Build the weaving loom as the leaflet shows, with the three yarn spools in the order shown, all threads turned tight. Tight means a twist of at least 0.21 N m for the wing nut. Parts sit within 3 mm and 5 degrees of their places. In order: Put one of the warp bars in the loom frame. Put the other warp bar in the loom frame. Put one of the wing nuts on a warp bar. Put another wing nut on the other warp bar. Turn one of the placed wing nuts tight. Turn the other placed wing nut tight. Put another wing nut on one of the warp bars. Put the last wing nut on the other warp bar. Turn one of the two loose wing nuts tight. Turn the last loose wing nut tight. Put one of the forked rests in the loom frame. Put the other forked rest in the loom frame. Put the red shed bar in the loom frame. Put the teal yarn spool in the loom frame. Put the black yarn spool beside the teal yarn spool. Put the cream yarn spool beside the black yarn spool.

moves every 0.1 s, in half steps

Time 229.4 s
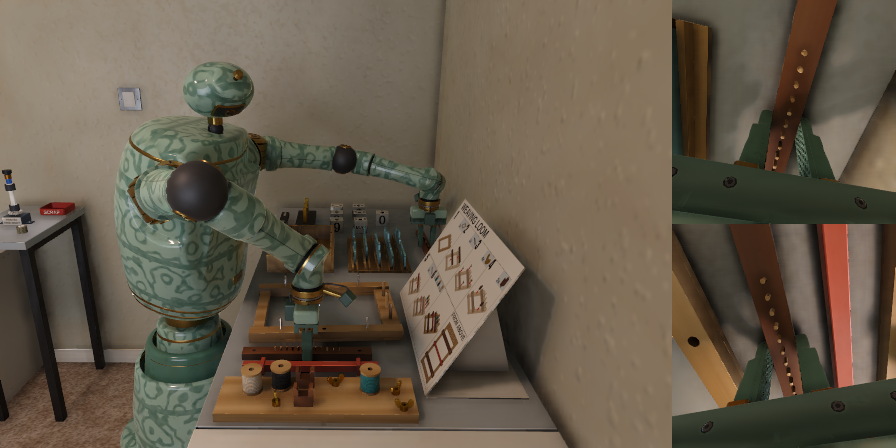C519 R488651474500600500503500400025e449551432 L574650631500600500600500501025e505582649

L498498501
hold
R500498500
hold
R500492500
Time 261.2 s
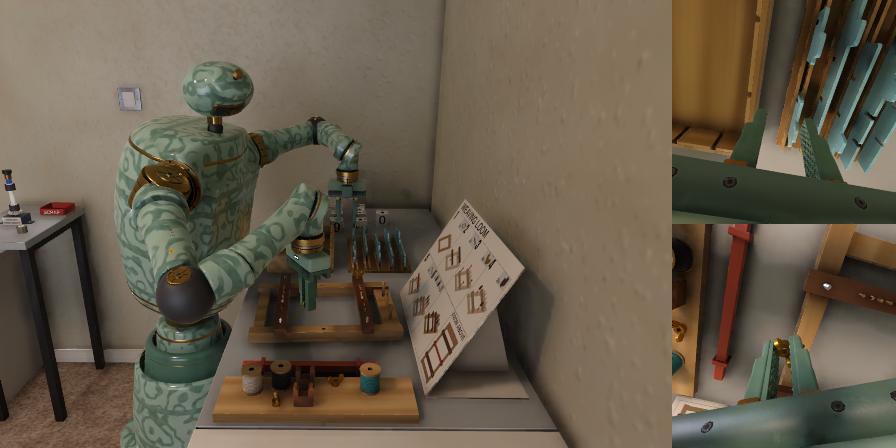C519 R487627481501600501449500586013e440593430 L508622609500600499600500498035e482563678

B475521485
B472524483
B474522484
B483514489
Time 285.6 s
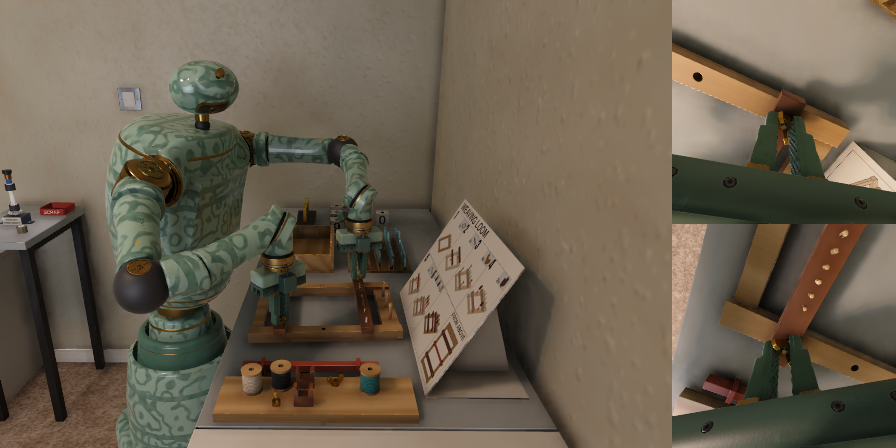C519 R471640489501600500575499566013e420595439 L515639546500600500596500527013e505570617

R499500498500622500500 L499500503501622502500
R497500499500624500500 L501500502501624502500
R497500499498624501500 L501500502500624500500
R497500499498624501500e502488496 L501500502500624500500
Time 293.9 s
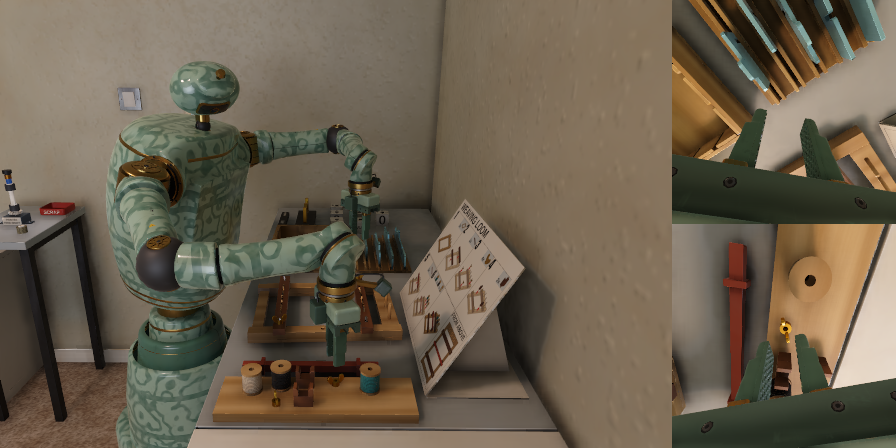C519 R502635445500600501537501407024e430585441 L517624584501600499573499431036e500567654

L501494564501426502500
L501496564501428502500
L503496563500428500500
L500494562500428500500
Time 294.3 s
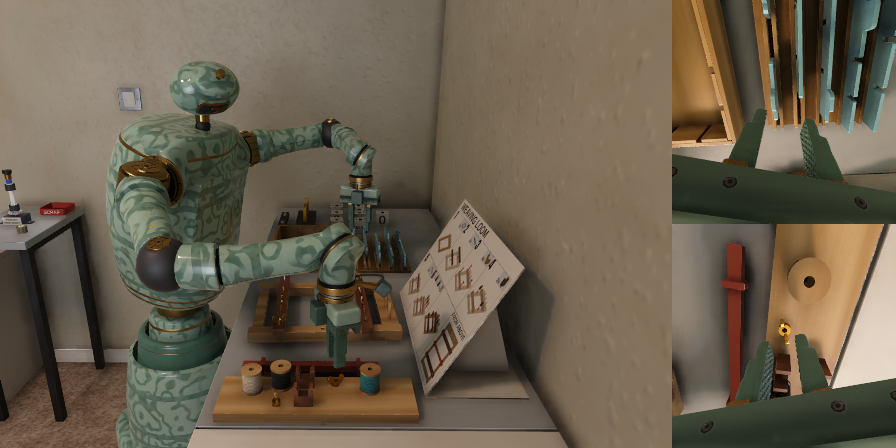C519 R502635445500600500537500407024e430586441 L518623598501600499598499479036e494564666

L501494557501434502500
L500496548501446502500
L501498531502464499500
L499498513502484499500
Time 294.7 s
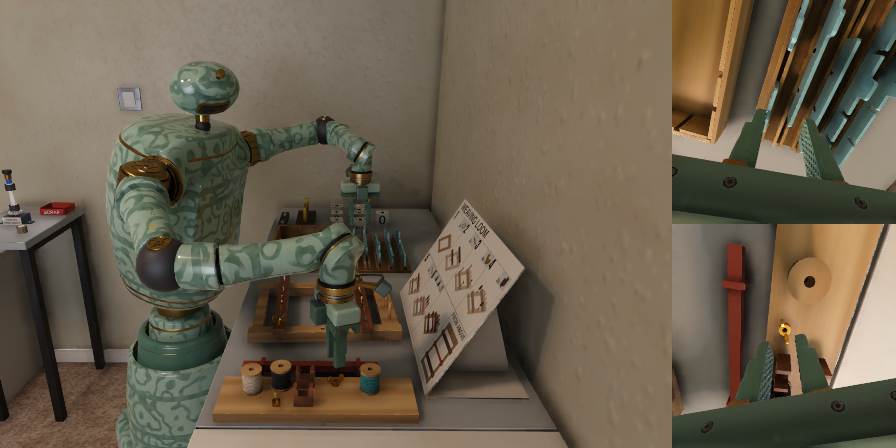C519 R502635445500600500537500407024e430586441 L518623606501600499599499513036e489563674

hold
hold
R498502501500498500500
R500522500
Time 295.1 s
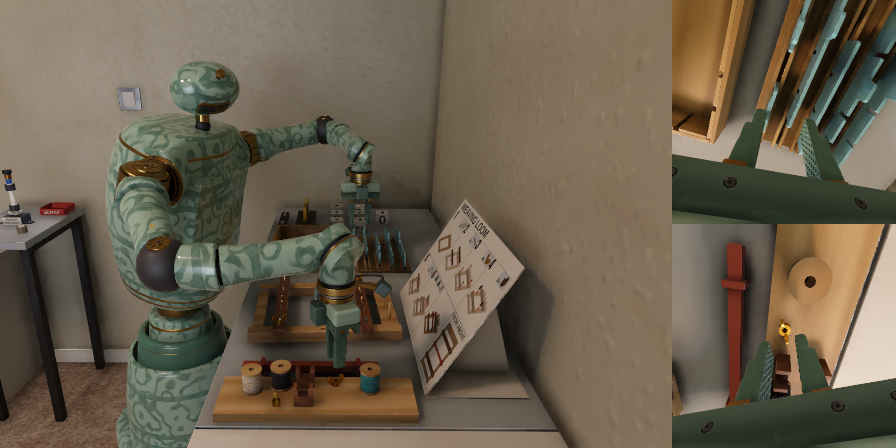C519 R502636445500600500537500407024e430586441 L518623607500600500599500513036e489562674

R502546499500498500500
R500556500 L500500500
R500548500
R500530500
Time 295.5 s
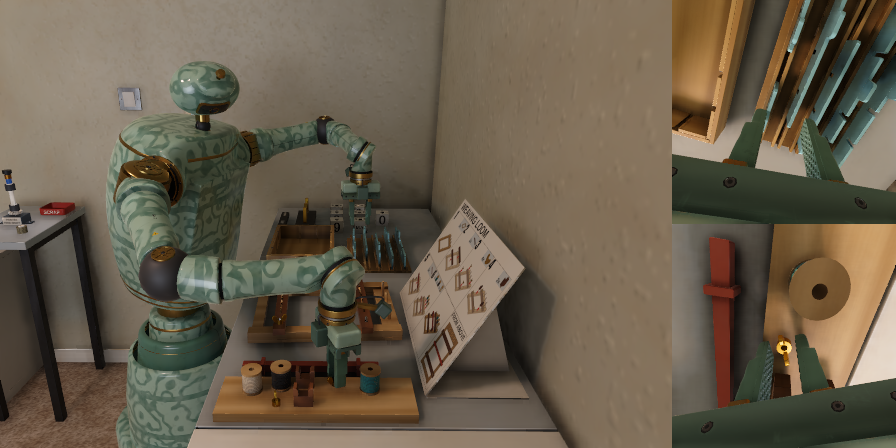C519 R502646445500600500538500407024e430590442 L518623606500600500599500513036e489562674

R498512501
R498502501
hold
hold
R500498500500500500476
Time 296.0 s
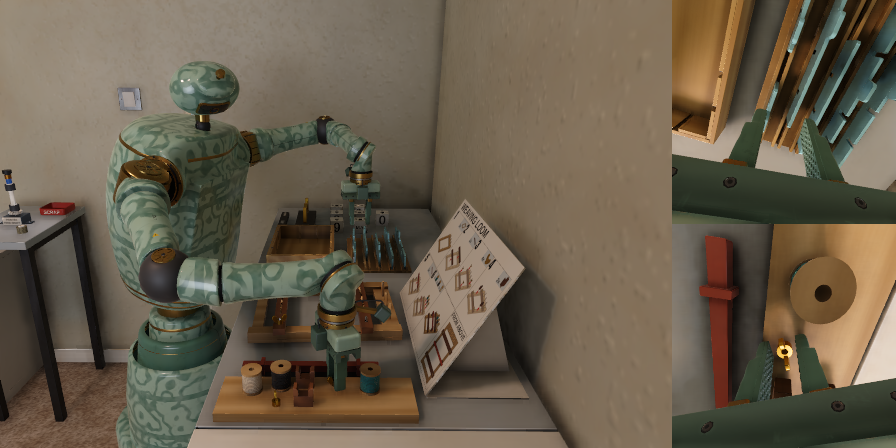C519 R502647445500600500538500407024e430591442 L518623606500600500599500513036e489562674

hold
hold
hold
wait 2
R498462501
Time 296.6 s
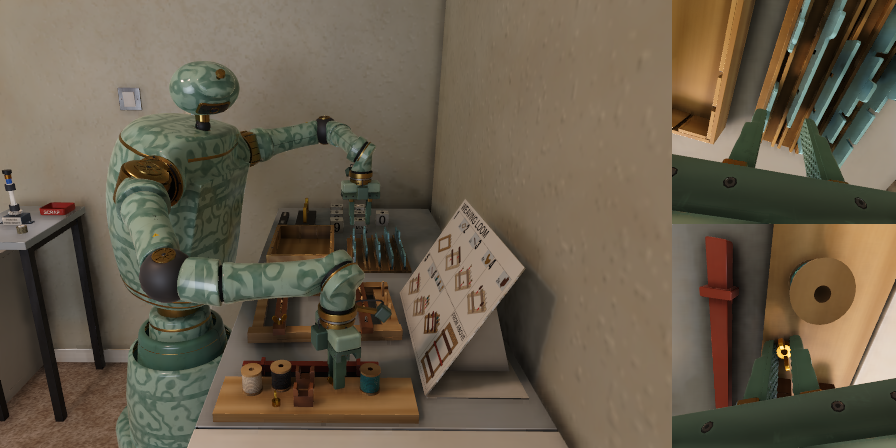C519 R502647445500600500538500407014e430591442 L518623606500600500599500513036e489562674

R496422505500496500500
R486404533500478500500
R474414567500458500500
R464442595501440502500
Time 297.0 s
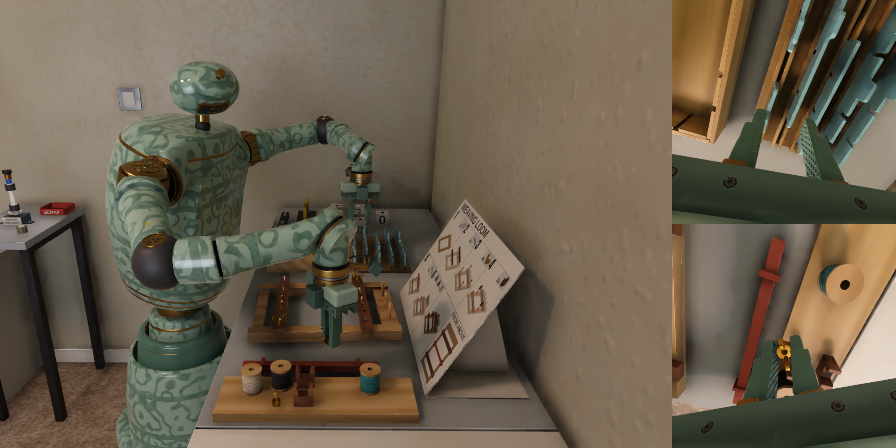C519 R499628455501600500557499418014e428584440 L518623607500600500599500513036e489562674

R458474611501428502500
R458494618501424502500
R457500621501424502500
R457500621501422502500
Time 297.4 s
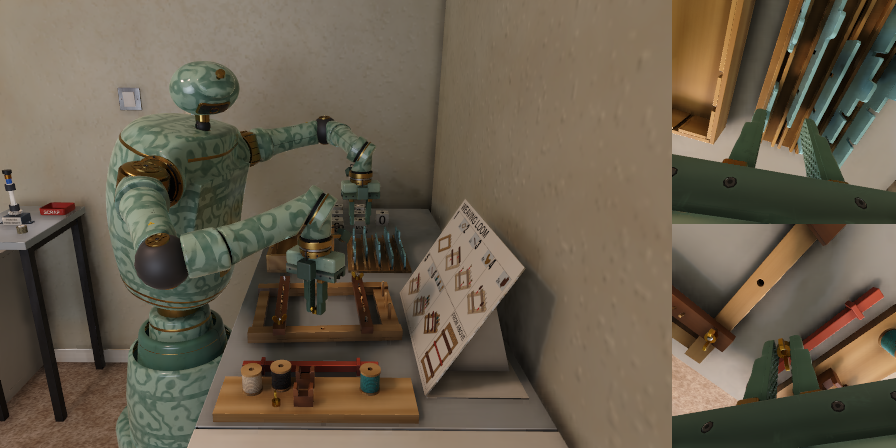C519 R491626479501600499592499460014e430584440 L518623606500600500599500513036e489562674

R456500619501422502500
R456502619501424502500e547520531
R457502621501422502500e555522540
R457500621501422502500e561518549
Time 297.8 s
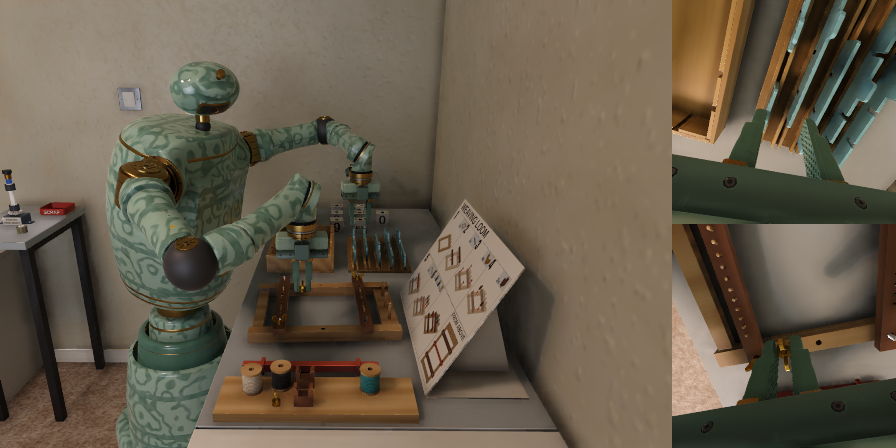C519 R482627505501600499599499516014e439588447 L518623606500600500599500513036e489563674

R458498618501424502500e566514557
R457500617501424502500e568514568
R458502616501424502500e568516578
R460508614500426500500e564524587
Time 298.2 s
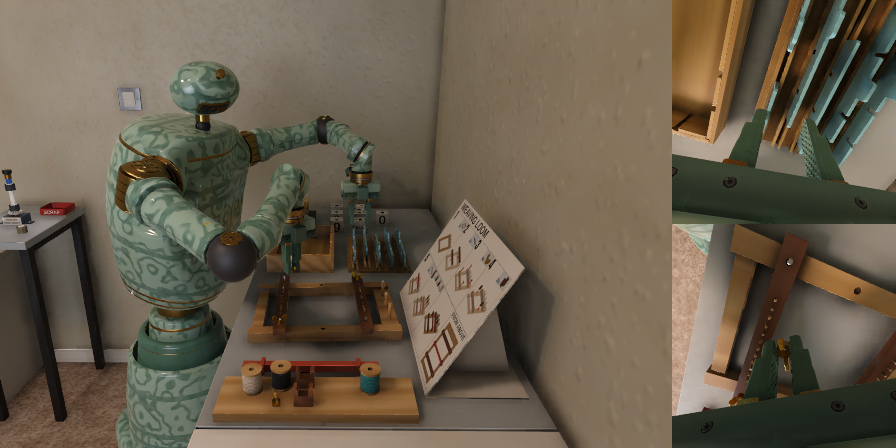C519 R474627530500600499575500566014e453590461 L518623606500600500599500513036e489562674

R463518608502432499500
R472534578503450501500
R485540543503472501500
R492530517
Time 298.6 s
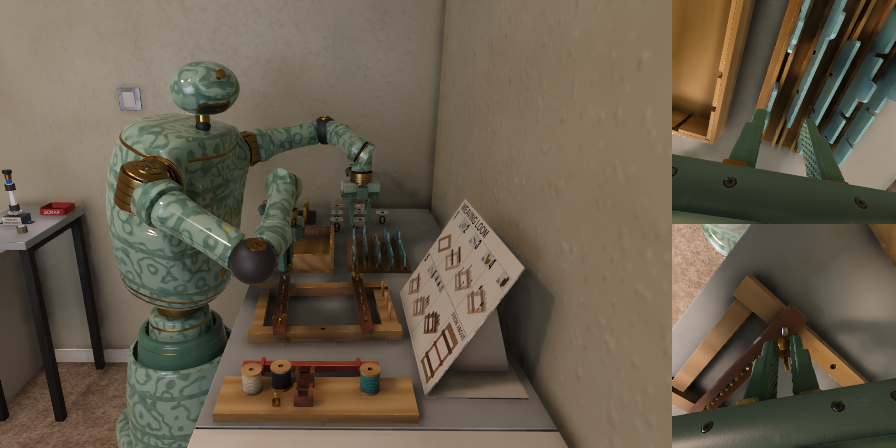C519 R469634545500600500550500586014e460598475 L518623606500600500599500513036e489562674

hold
R500500500500500500500
hold
hold
hold
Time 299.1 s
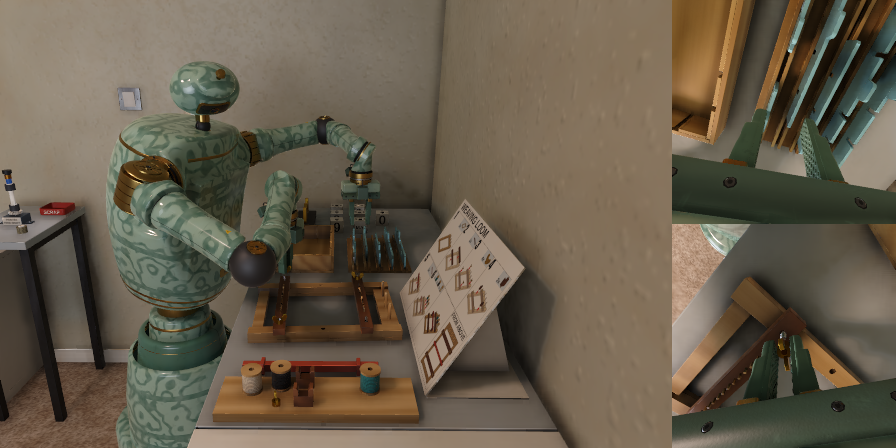C519 R469635545500600500550500587014e460600476 L518623607500600500599500513036e489562674

R496502501
R494506502
R495510503502500499500
R497510502
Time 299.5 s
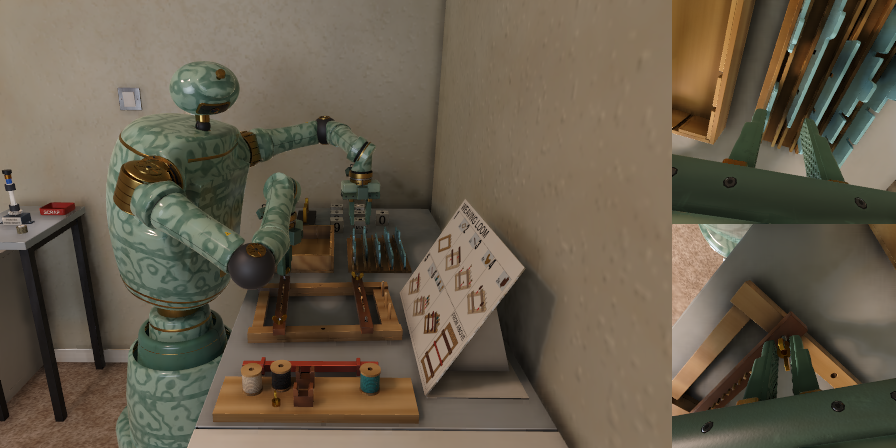C519 R468636545500600501550499587014e459601476 L518623607500600500599500513036e489562674

R500510500
R500512500
R500512500
R500510500
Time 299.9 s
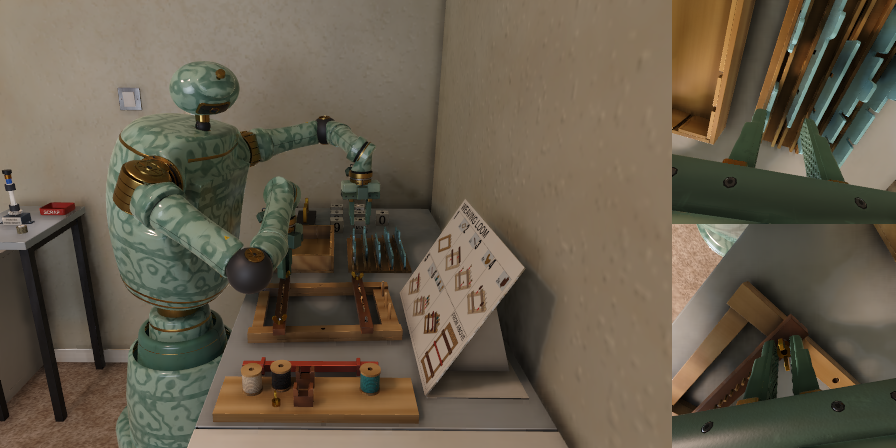C519 R468639545500600501550499586014e458604476 L518623607500600500599500513036e489562674

R499510498e492514503
Re495510503
hold
R500500500
hold
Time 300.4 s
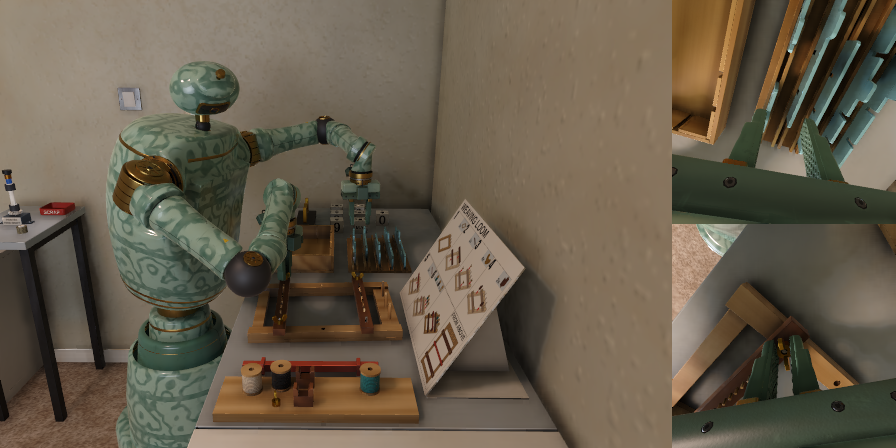C519 R468640545500600501550499586014e457606476 L518623607500600500599500513036e489562674

R500500500499500498510
hold
R498498501500500500500
R498498501
R499490498 L492500491500496500500
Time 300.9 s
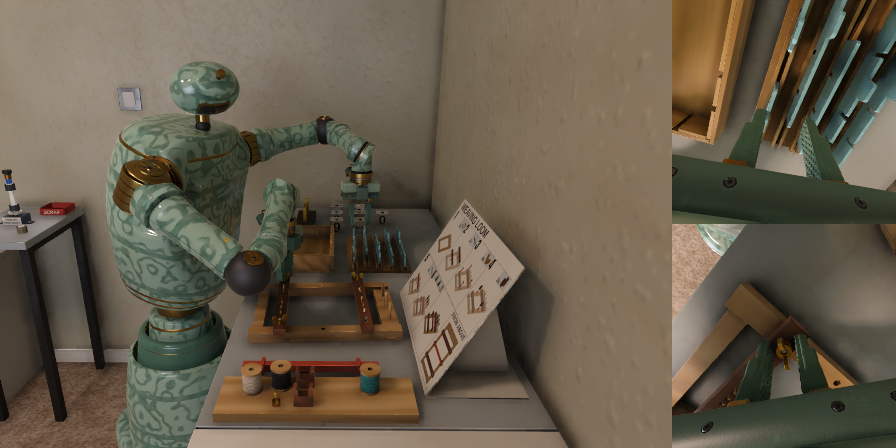C519 R468640545501600500550499586024e458606476 L518623607500600500599500513036e489562674

R501460490500502500500 L471500464500486500500
R502434470500506500500 L450502437500474500500
R503440428500514500500e483444434 L434502417500466500500
R506460393500522500500e448466405 L424504406500462500500
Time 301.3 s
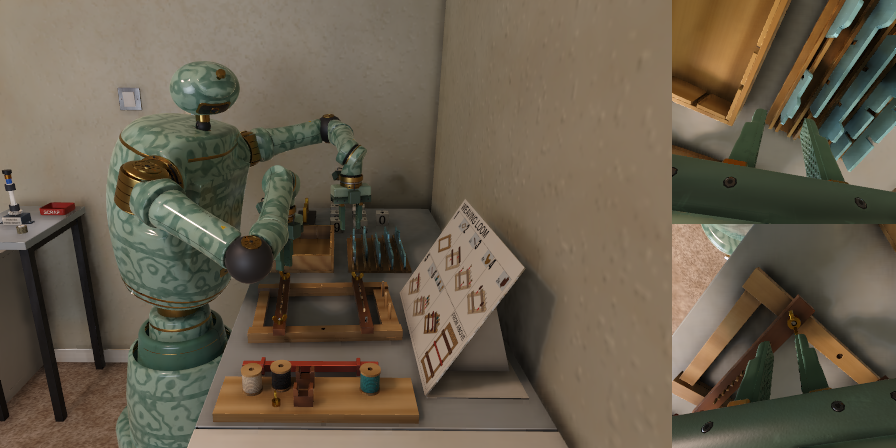C519 R469630541501600500553499585024e458595469 L510623597500600500596500526036e494560666

R507482376501524502500e422486398 L424504402500460500500
R508494373501524502500e407496405 L421504401498458501500
R508500370498526501500e399500415 L421504401498458501500
R509500368498526501500e398498428 L421504401498460501500
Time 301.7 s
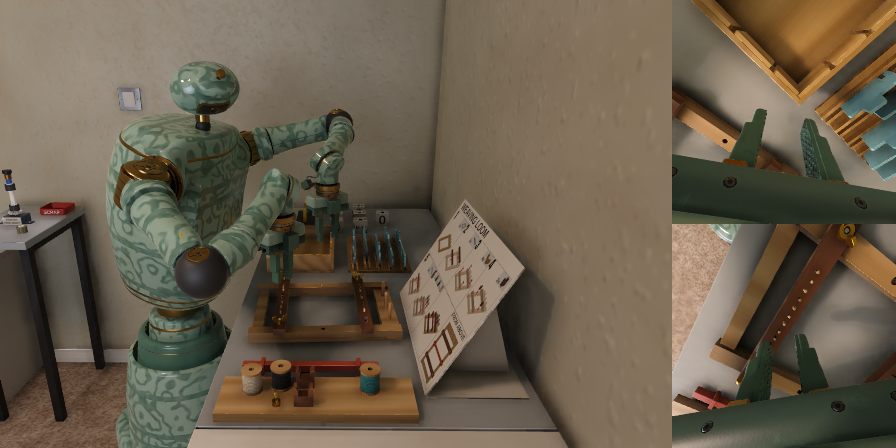C519 R471627511501600501569499572024e439593449 L492625574500600500582500557036e501553644

R507502369498526501500e400496441 L422504403498460501500
R508502370497526499500 L424504402498460501500
R510500369497526499500 L425506403497460499500
R510500369500526500500 L431510413497464499500
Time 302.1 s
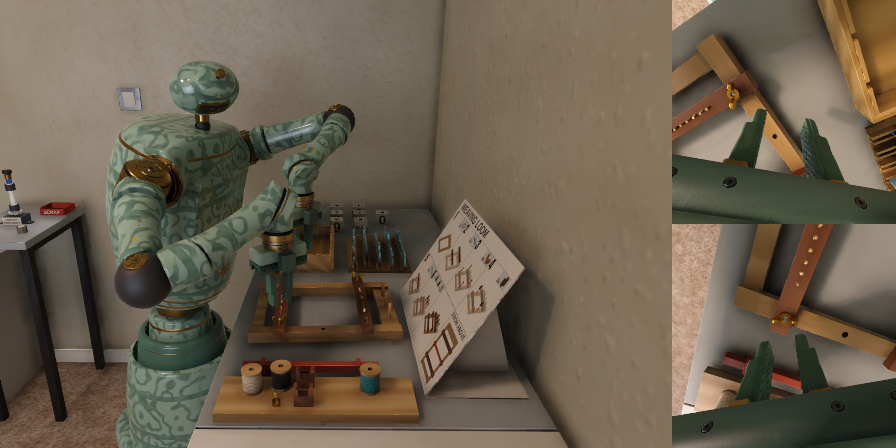C519 R472627483501600500581499558024e419592438 L475626554500600500562500578036e501547617

R511500371500526500500 L450514435498474501500
R509502372497526499500e448492486 L468516459498484501500
R510502369497526499500e458494491 L485512481
R509504372497526499500e472494494
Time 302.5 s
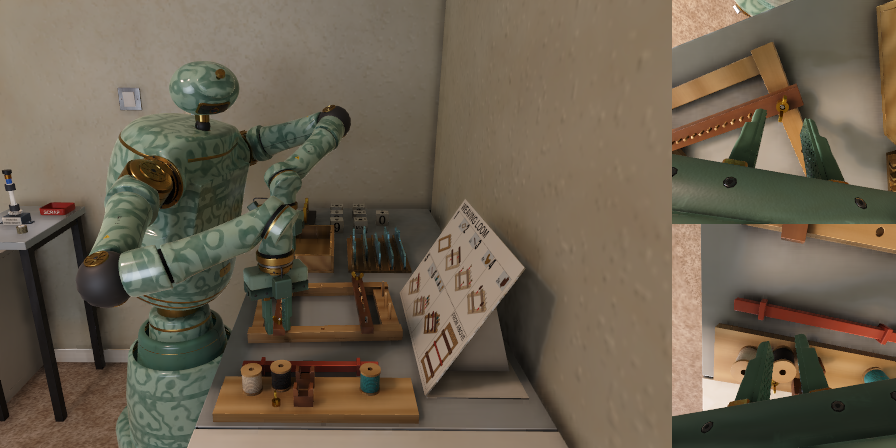C519 R474627458501600501590499544024e407589435 L467629544500600500551500586036e498547604

R510510376497524499500e484502498 L500498500
R510522391499522498500
R506536425499514498500
R501540461497508499500
